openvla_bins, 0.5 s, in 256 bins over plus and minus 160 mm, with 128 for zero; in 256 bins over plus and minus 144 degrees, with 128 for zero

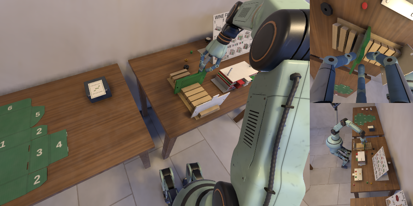R 258 -186 678, -26 58 77, 29 81 -51, 29, tips 0 -22 146, 19 11 147, -20 11 146. Base. Head -10 56. Camera 611, 0 -56 -83

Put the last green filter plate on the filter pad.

128 132 134 128 127 128 42 128 131 128 125 126 128 131 126 128 128 128 128 128 128
